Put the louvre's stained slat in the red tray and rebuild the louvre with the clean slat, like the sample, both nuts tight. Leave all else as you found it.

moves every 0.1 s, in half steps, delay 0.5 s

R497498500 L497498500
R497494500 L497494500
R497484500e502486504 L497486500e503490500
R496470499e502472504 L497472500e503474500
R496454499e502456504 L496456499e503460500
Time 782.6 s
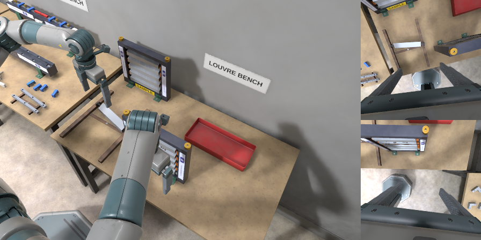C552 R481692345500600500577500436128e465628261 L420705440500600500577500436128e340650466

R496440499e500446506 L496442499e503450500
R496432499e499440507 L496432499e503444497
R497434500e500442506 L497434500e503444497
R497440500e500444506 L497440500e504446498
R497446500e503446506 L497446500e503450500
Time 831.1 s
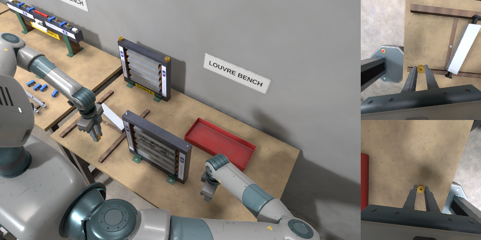C552 R538773361500600500450500414024e572671291 L410764428499600500537500593024e339663461

hold
hold
hold
R499512499 L499512499
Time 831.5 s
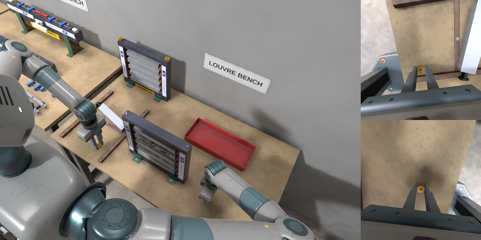C552 R538780361500600500446500416024e572675293 L408779427500600500553500585024e341671461

R497524500 L500524500
R499530499 L500530500
R497524500 L500524500
R499514499 L499514499
hold
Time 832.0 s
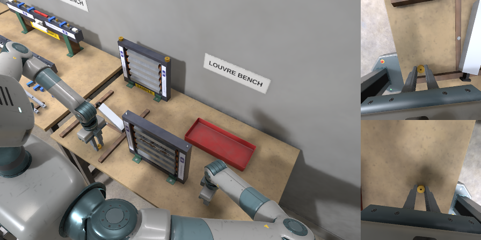C552 R538780361500600500446500416024e571675293 L408780427500600500553500585024e342673460

R499500499
hold
hold
R499500499500500500536 L499500499500500500518
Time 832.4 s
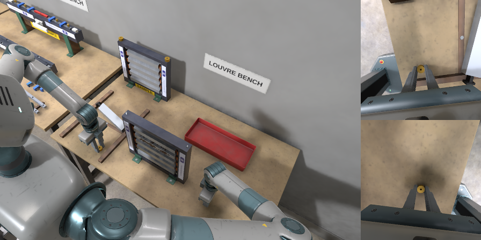C552 R538785361500600499446500416024e571677294 L408785427500600500553500585024e343675460

hold
hold
hold
hold
hold
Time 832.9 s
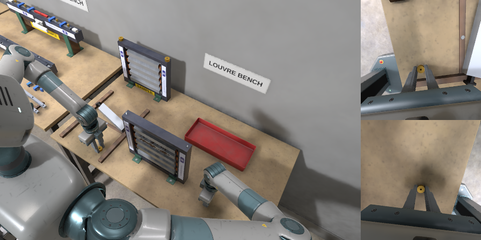C552 R538785361500600500446500416026e571678294 L408785427500600500553500585024e343676460

R499480499
R499460501
R497422503
R495392506
R491368510
R485358516e510436501
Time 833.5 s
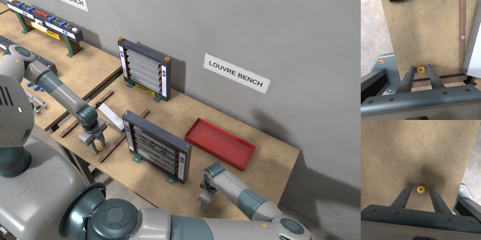C552 R538785361500600500446500416060e571678294 L408786427500600500553500585042e343676460

R484356521
R481354524
R481356524
R481354524
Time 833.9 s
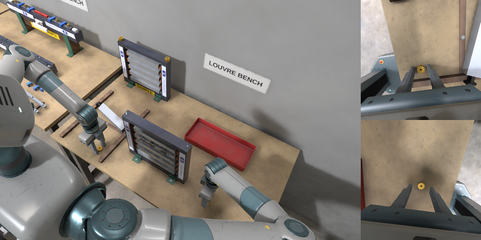C552 R538775362500600500446500416060e572673292 L408786427500600500553500585042e343676460

R481356524
R480354525e499432534
R480356525
R477356528
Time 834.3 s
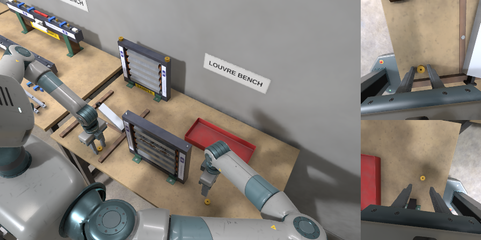C552 R536752365500600500446500416060e573663292 L408786427500600500553500585042e343676460

R464366534
R444380547
R421410561e480440606
R400438572
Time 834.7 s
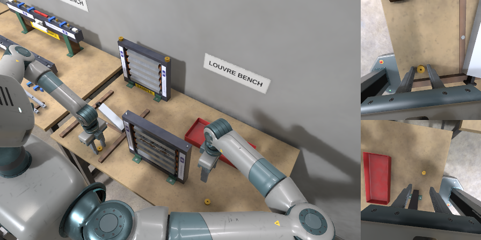C552 R533728369500600500446500416060e574653295 L408786427500600500553500585042e343676460

R386462578
R379474580
R377480580
R378480581e436470639
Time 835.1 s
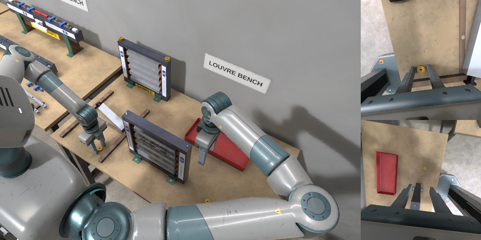C552 R526703376500600500446500416060e572640308 L408786427500600501553500585042e343676460

R378482581e427470634
R379484580
R394494569
R414502557
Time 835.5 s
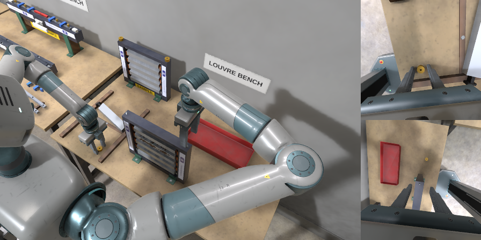C552 R510697388500600499446500416060e567635325 L408786427500600500553500585042e343676460

R445508534
R472508516
hold
R500502497
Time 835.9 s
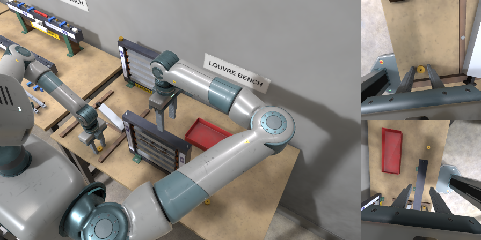C552 R490694402501600499446500416060e555629348 L408786427500600500553500585042e343676460

hold
hold
hold
hold
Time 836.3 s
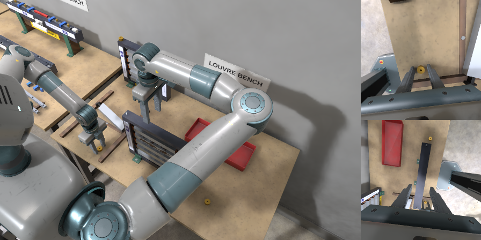C552 R479695409501600499446500416060e547629360 L408786427500600500553500585042e343676460

hold
R501498496
R503498494
hold
hold
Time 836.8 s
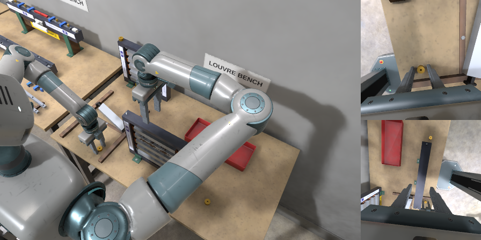C552 R479696409500600500446500416060e547629360 L408786427500600500553500585042e343676460

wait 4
R500514497
R500534497
R500564497
R500588497
R500596497e505556510
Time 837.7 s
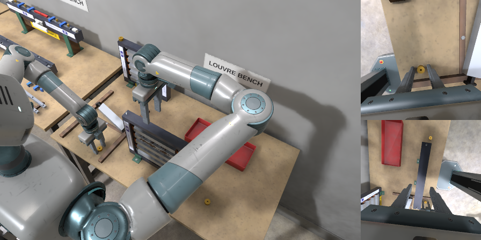C552 R479695409500600500446500416060e547629359 L408786427500600500553500585042e343676460

R500588497
R500566497
R500546497
R500524497
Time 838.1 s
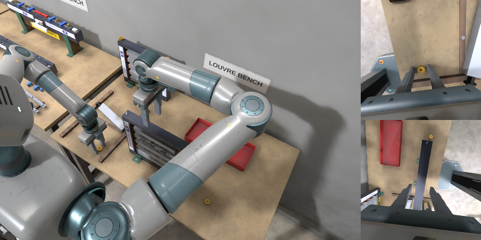C552 R479702409500600500446500416060e548632360 L408786427500600500553500585042e343676460

hold
R500502497
hold
hold
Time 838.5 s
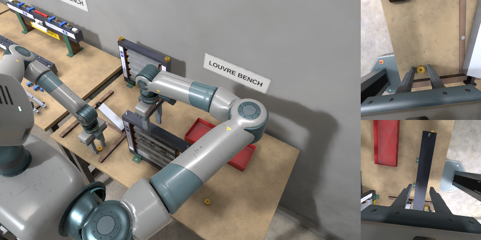C552 R479717409500600499446500416060e548642362 L408786427500600500553500585042e343676460

hold
R501498496500500500460
R501498496500500500460
R500498497500500500460
R500498497501500499490
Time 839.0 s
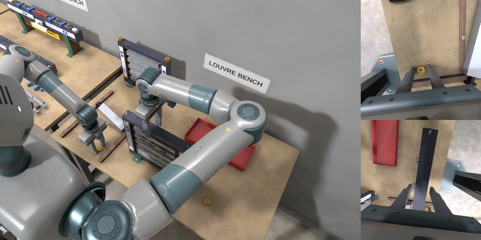C552 R479718409500600500446500416060e548643362 L408786427500600500553500585042e343676460

R500498497501500499490
R500498497500500500490
hold
hold
hold
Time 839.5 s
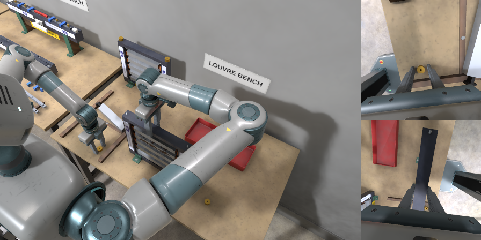C552 R479718409500600500446500416039e548643362 L408786427500600500553500585042e343676460

hold
hold
R500484497 L501490499
R500468497 L501480499
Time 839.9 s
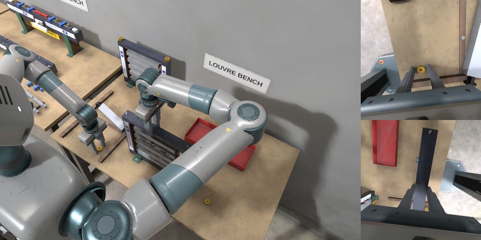C552 R479718409500600500446500416039e548643362 L408786427500600500553500585042e343676460

R500448497 L501460499
R504434496 L501442499499500499500
R522420488 L506422500e488448508
R547416478 L513410501497500497500e488440508
R580436465 L520404502497500494500e490438505
R608466452 L527402503495500493500e487442502
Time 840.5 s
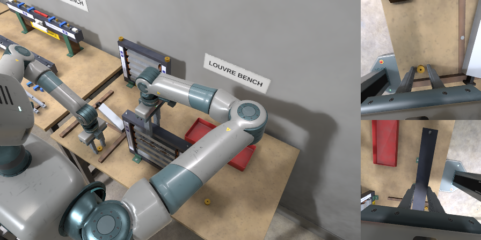C552 R479717409500600499446500416039e548642361 L408785427500600500553500585042e342675460

R622488446 L529404504495500493500e485440502
R629496444 L532404507494500492500
R629498444 L532404507494500492500
R628500445e549514386 L533404505494500492500
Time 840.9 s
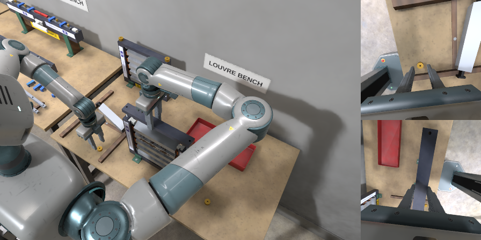C552 R482705408500600500446500416039e550635358 L409774428501600499553500585042e340668461

R626500444 L532404507494500492500
R629500444 L533404505494500492500
R629498444 L532404507492500490500e488450495
R628498445 L533404505494500489500e493450493
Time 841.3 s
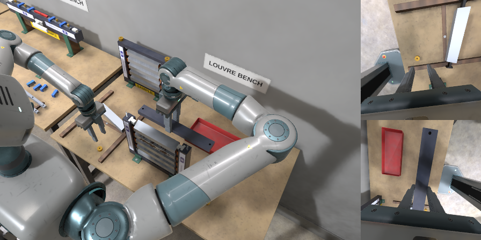C552 R503701399500600500446500416039e563636336 L414756429506600496553500585042e337656461

R628498445 L532404507494500489500
R626502444 L532406507495500490500
R625512446e509518416 L532404507494500492500
R616528449e505518429 L536406505494500492500
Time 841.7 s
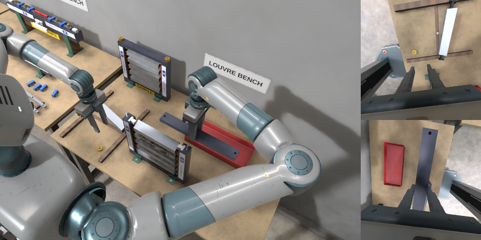C552 R525701391500600500446500416039e570639316 L420740430511599493553500585042e335648460

R590562460 L544412499492500490500
R562594473500500497500 L556420492494502489500
R532620486 L570436482494500489500e549474509
R514630494 L579454472494500489500e562478512
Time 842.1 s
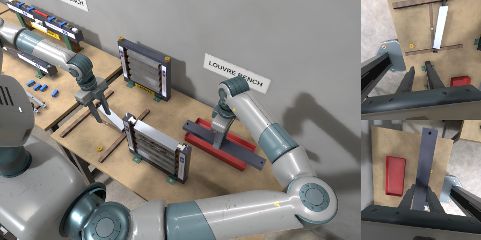C552 R546702382500600500446500416039e573642300 L425724432517598490553500585042e333640459

R503634497 L586472465494500489500e574482513
R497636497 L589484459494500489500
R497636497 L589492459494500489500
R497636497 L586498459494500489500
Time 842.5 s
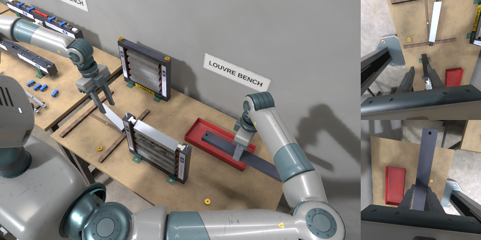C552 R560710376500600500446500416039e573646293 L432711432521597486553500585042e335636459

R496634499 L566512468
R496632499e496552526 L544524478497500494500
R496630499e494552527 L522526488
R497622500e493550529 L507520493
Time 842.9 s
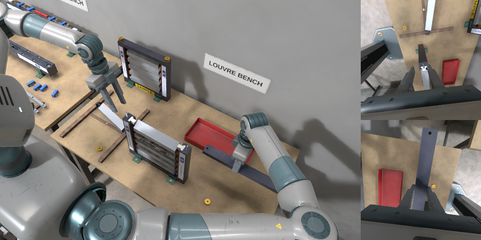C552 R562733376501600499446500416039e574654292 L446705427527595483553500585042e346632461

R496610499e492550530
R497592500
R497564497
R499534499
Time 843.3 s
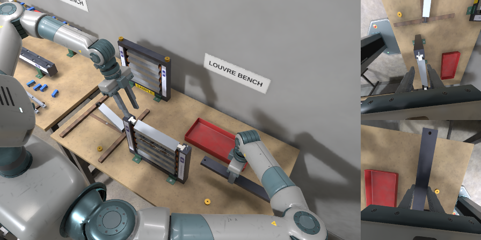C552 R562759376500600499446500416039e573666296 L459708422531593480554500584042e359635463

R499512499
hold
hold
hold
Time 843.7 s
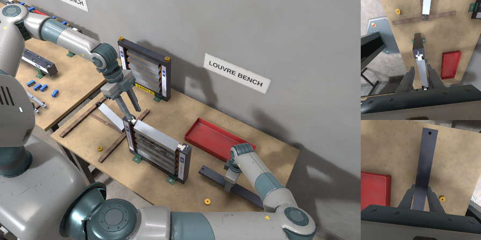C552 R562776376500600499446500416039e572672299 L460709421531593480554500584042e359635463

hold
hold
R497496500
R496494502 L497498500
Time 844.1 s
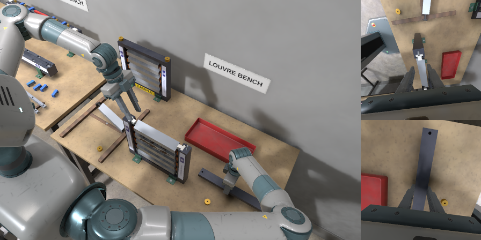C552 R562781376501600500446500416039e571674300 L460709421531593480554500584042e359636463

hold
hold
hold
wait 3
R497512500 L497512497500500500488
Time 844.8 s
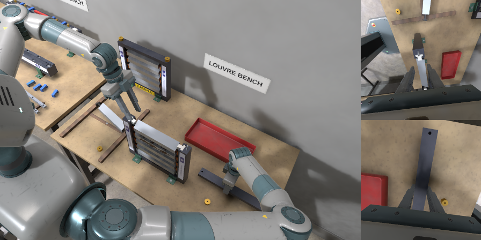C552 R562780376501600500446500416039e571674301 L460709421531593480554500584042e359636463

R497524500 L497526497
R497530500 L497546497e506526505
R499524499 L497556500e506530505
L497550500e503530506
L496538499e502522504
L499518499
R499498499
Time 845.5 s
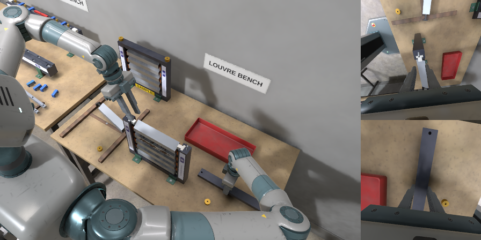C552 R562783376501600500446500416039e571675301 L460712421531593480553500584030e359637463

L499502499
hold
hold
hold
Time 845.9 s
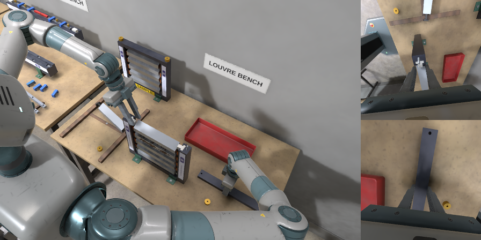C552 R562785376500600500446500416039e571677302 L460720421531593480554500584030e360641464

hold
R497498500500500500521 L497498497499500499470
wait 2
R499498499
hold
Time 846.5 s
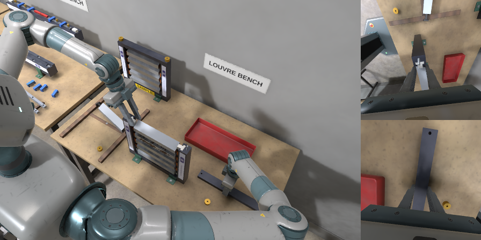C552 R562785376500600500446500416039e571677302 L460721421531593480554500584030e360641464

hold
hold
hold
R499484499 L497484500
R497468500 L497468500
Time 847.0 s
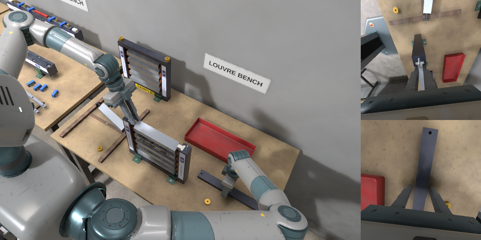C552 R562786376500600500446500416060e571677302 L460721421532593479554500584015e360642464

R493436502 L497440500
R487410502501500501500 L494418500
R476390505503500506500 L482400505e475446488
R466382507505500507500 L464396513
R457380512505500510500e508448485 L433420529
R453378514506500511500 L403456545
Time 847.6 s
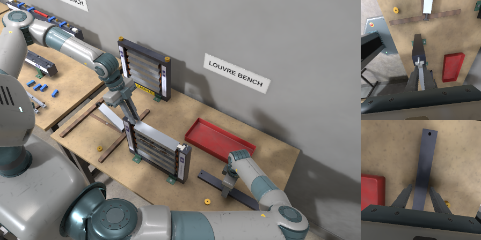C552 R562783376500600500446500416060e571675301 L460718421532593479553500584015e359639464

R448380515506500511500 L381488554499500499500
R446380515506500511500 L374508556
R447380514508500512500 L379534547499500499500e368544467
R448380513508500512500 L390558535
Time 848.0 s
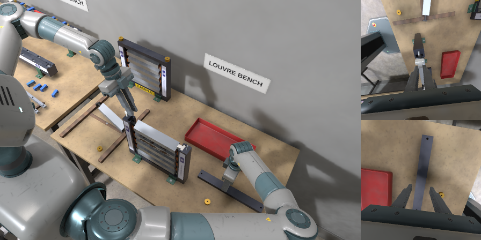C552 R559768377498600501446500416060e572670297 L458704422532593480553500585015e355633462

R450380514508500512500 L406586520499500499500
R450380514508498512500 L422606505
R447382514506498514500 L433620496
R443384516506500514500e501460511 L439624493e449556476
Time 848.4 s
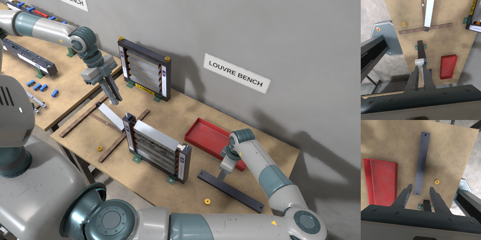C552 R550746380492599506446500416060e573660294 L438700431533592479553500585015e329637457

R432394519506500514500e500462521 L442624493501500499500e456550474
R416406524508500512500e499466531 L442624493500500497500e455548475
R398432529508500512500e498476544 L441624490
R384456533508500512500 L440626492
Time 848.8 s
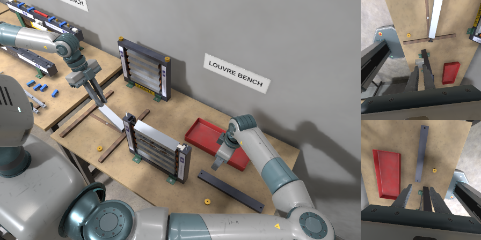C552 R543728382486599510446501416060e574655293 L424712435534592478553500585015e316644453

R379478536509500514500 L442626493499500499500
R380490534508500512500 L446624491
R398510529506500511500 L454622494
R423524519505500510500 L466620493e507540501
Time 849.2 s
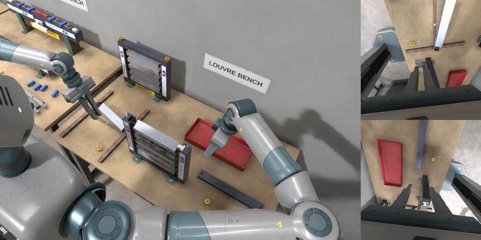C552 R532710385479597514446500416060e573649295 L415733434534591478554500584015e308653448

R455528511 L477610495e519536509
R479520502 L488594495e526536513
L496564496e522526512
L500536497
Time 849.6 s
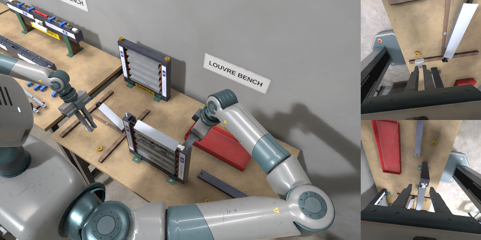C552 R513705391472594518446501416060e573647305 L405754433535591477554501584015e302661444

R500500497 L499514499
hold
hold
hold
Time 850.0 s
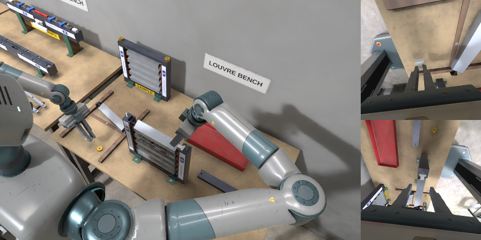C552 R503709394469593520446500416060e572650311 L400775432535591477554501584015e305669445

hold
hold
R501500496 L503496497
Re499492501
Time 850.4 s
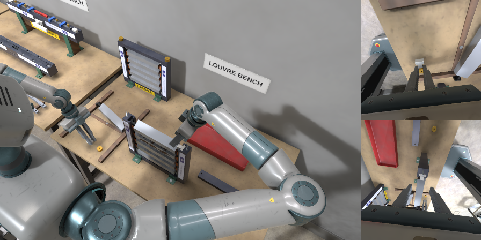C552 R503709394468593520446500416060e572650311 L400778432535591477554500584015e306669445

hold
hold
hold
hold
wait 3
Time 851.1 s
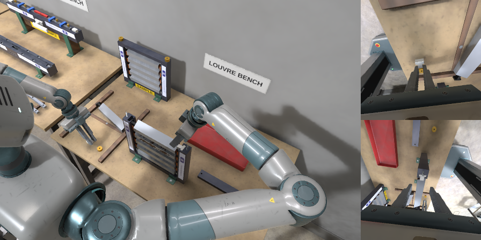C552 R503710394469593520446500416060e572650310 L401778432535591477554500584015e306669446

R500510497500498500470 L500512497
R500524497 L500524497
R500544497 L500530497
R500554497 L501526499
R500550497 L500516500501500499500
R500538497
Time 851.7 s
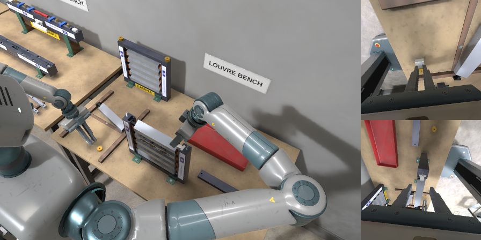C552 R503710394469593520446500416059e572649310 L401778432535591477554500584015e306669446

R500520497
hold
hold
hold
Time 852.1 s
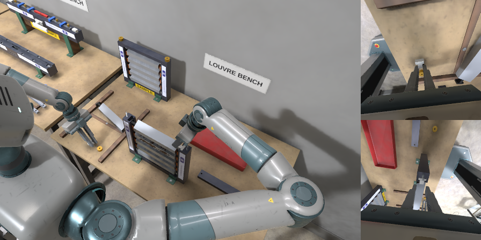C552 R503718394468593519447500415030e572654310 L401783432536590477554500584015e308672446

hold
R500498497501500499470 L499502499501500501539
hold
hold
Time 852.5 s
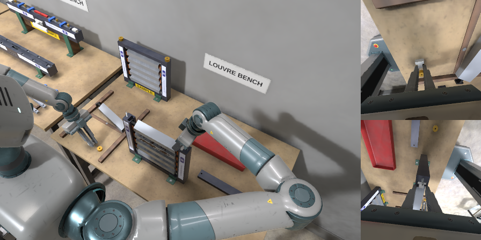C552 R503721394468593520447500415030e572655310 L401783432536590477554500584015e307672446

L500498497500500500500
hold
hold
hold
hold
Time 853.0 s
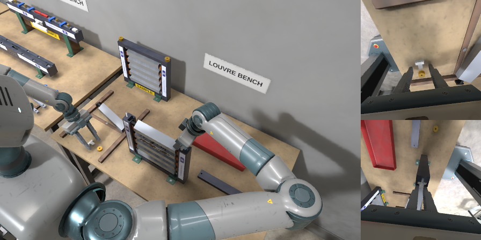C552 R503721394469593520447500415015e572655310 L401783432536591477554500584054e308672446

R499484499 L500482497
R499468499 L500460497
R499442499 L507424498501500501500
R501420496 L514396499e489456498
R511402488 L530376497503500506500
R527394479 L543370501506500508500
R555420458500500503500e505470435 L552370499506500511500
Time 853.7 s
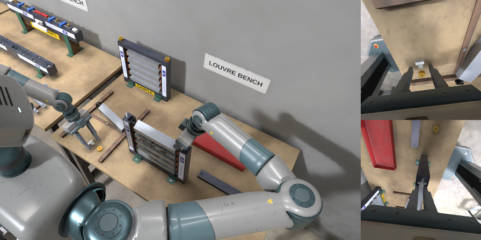C552 R503720394469593520447500415015e572655310 L401782432536591477554500584054e307671446

R582454439e506488403 L557370500508500512500
R601486424e505508381 L559370500508500512500
R608504420501500501500e500516378 L561368498508500512500
R601530421501500501500 L559370500506500511500
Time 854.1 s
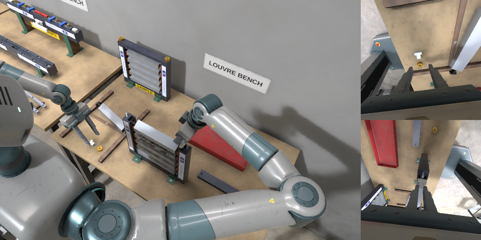C552 R504709393469593520447501415015e572650309 L403768432535591478554500584054e305666445

R591554426501500501500 L558370501506500511500e580426534
R570584437 L558372501506500511500e585420531
R553606448 L559372500506500511500e592416527
R540620455500500500500 L569380492508500512500e603418526
